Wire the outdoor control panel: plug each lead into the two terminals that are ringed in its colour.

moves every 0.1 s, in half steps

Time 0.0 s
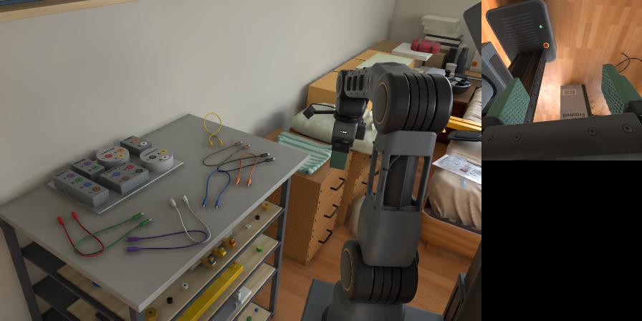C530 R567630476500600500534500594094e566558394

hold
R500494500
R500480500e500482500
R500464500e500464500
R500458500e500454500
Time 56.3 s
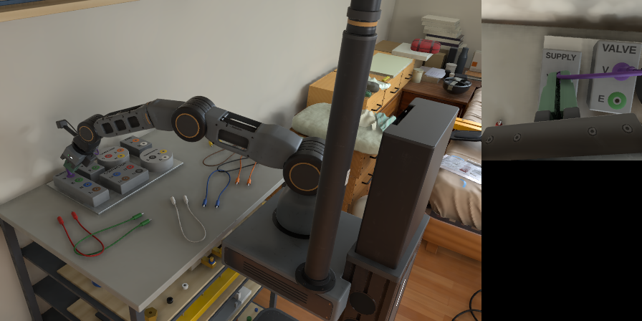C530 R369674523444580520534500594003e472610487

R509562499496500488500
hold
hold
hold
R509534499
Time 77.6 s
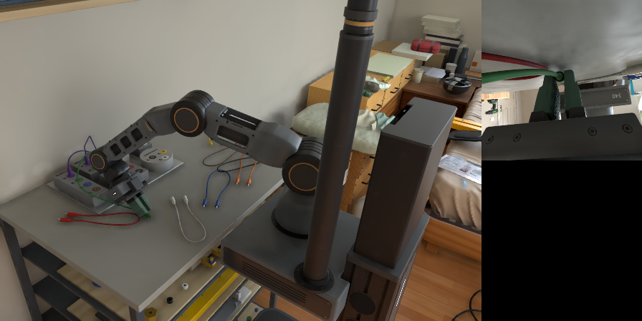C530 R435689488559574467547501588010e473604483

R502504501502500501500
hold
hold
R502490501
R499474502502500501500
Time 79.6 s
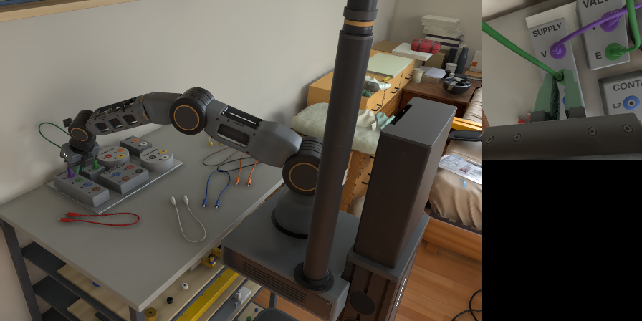C530 R376671518463588529563500578011e473602481

R499508502
hold
hold
hold
hold
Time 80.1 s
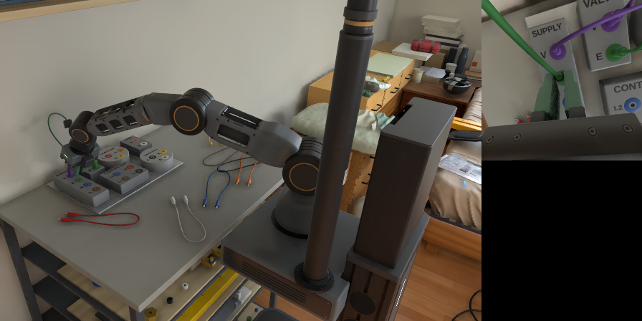C530 R376672518463588529563500578011e473602481

hold
hold
hold
hold
R500510500
R502520501
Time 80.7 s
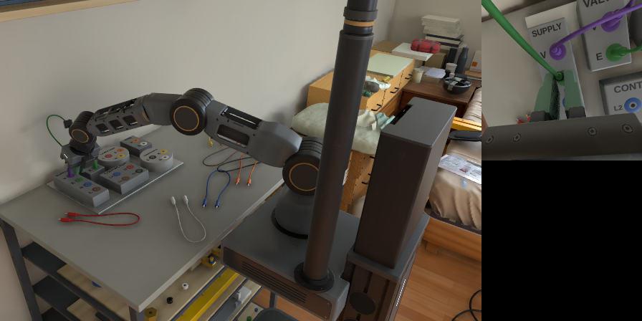C530 R376672518463588529563500578011e472603481

R502522501
R502516501
R500510500
R500510500
R504510495
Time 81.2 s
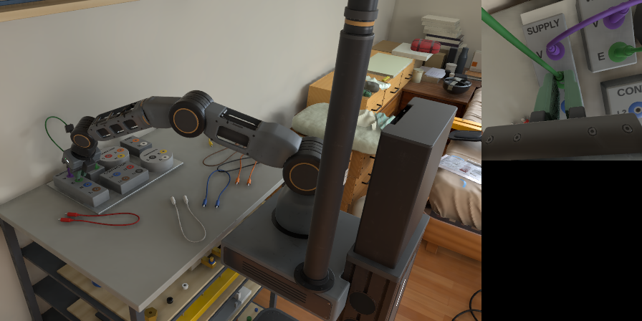C530 R376676518463588530563500578011e472604481

R510508491
R514508488
R510506491
hold
hold
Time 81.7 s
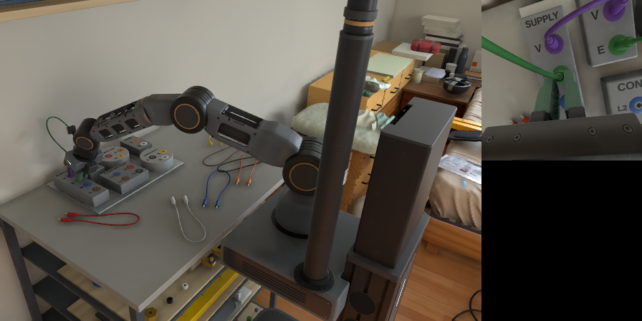C530 R378676517462588530563501578010e473601481

hold
hold
hold
R503506497
R503512497
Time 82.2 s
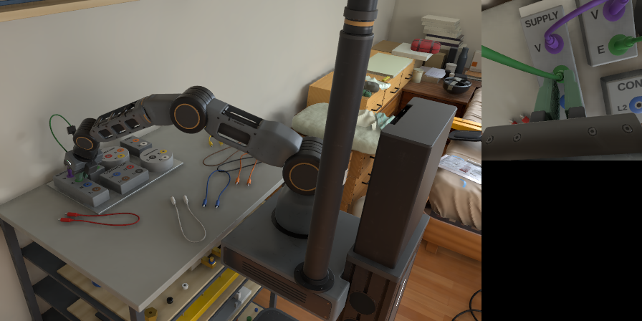C530 R378676517462588530563500578010e473601481

R503516497
R505520498
R505524498
R505526498
R505524498
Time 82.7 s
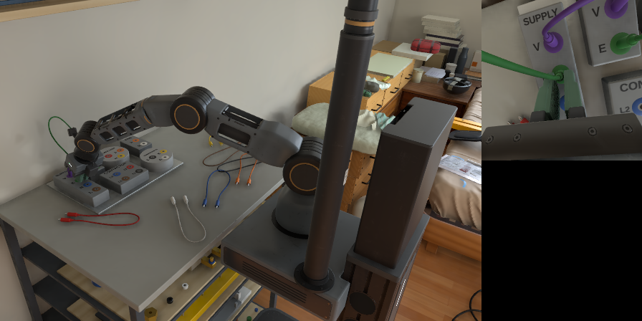C530 R378678516461587530563501578010e473601481

R505526498
R505528498
R507532499
hold
R507532499
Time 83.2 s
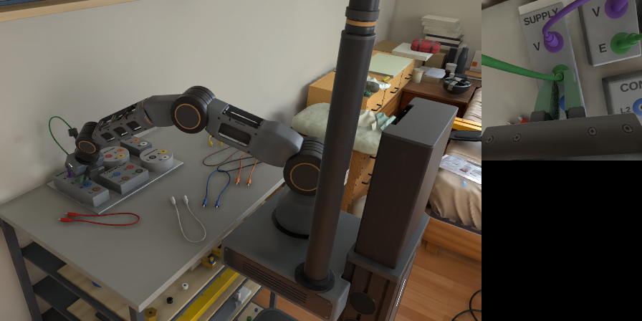C530 R378678516460586531562501578010e473601480

hold
hold
R503516499500502496500
R500502500501502498500
R500496500
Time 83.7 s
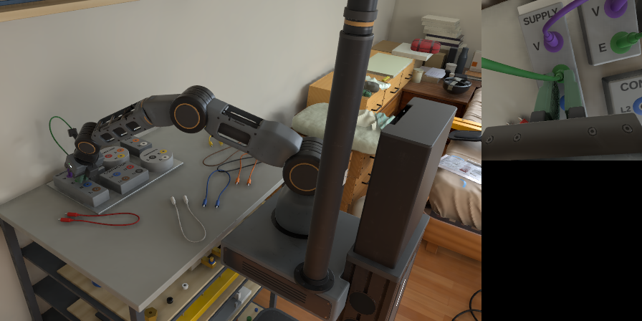C530 R378678516461586532563500578010e473600480

R500494500500500500500
hold
hold
R500500500500500500500
hold
hold
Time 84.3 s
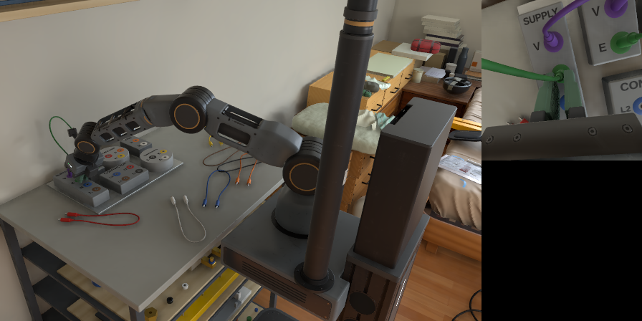C530 R378678516461587531563500578010e473600480

hold
R500500500500500500510
hold
hold
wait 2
R502500501
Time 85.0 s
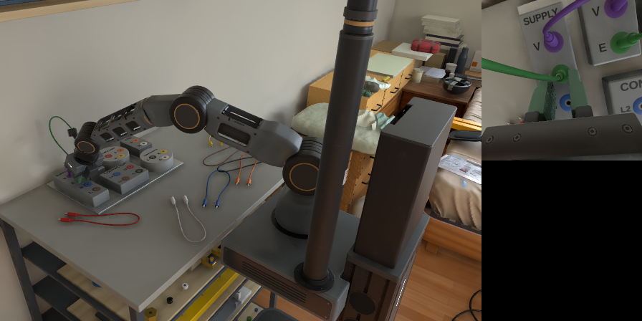C530 R378678516461587531563500578020e473600480

R502498501
R503486499
R506470496502500501500
R516444492
R530420491500500500511
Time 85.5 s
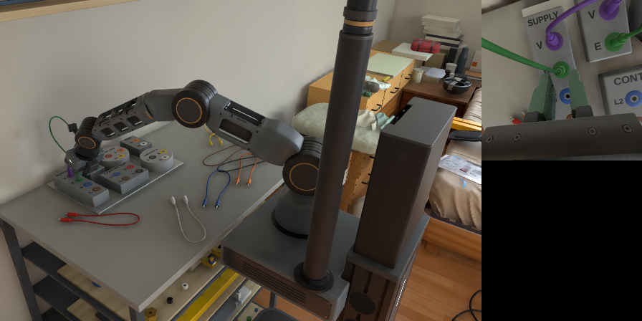C530 R380671515461586532563500578020e475594479

R563416500496504494500
R597428512491510485500
R623452523486518477500
R634478532482522471500
R638504538475524466500
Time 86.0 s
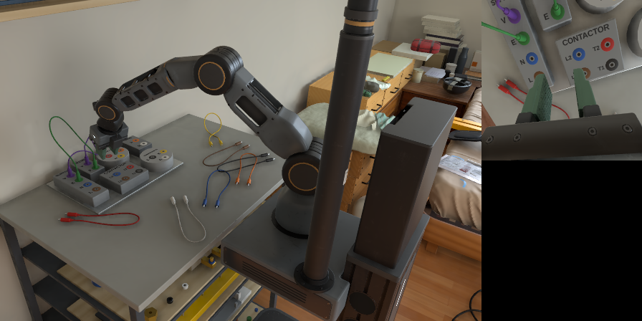C530 R405656519476593528571497571031e490573480

R640518538470528464500
R640526538463530463500
R638528538459532464500
R638528538454534466500
R636528537450534469500
